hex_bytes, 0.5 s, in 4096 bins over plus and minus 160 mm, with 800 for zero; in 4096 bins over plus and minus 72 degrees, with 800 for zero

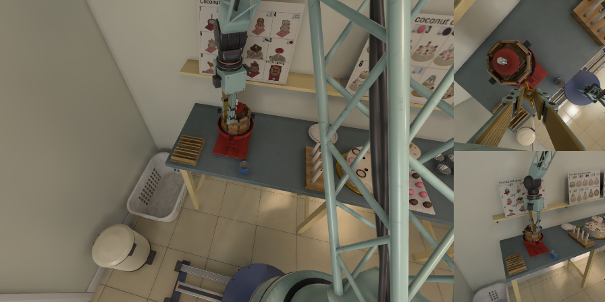R 8 597 631, 0 100 -1, 40 -1 -92, 29. Base. Camera 844, 0 81 59, 100 0 0

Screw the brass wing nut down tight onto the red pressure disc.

B124945477FB7FBB9DE9A800800800
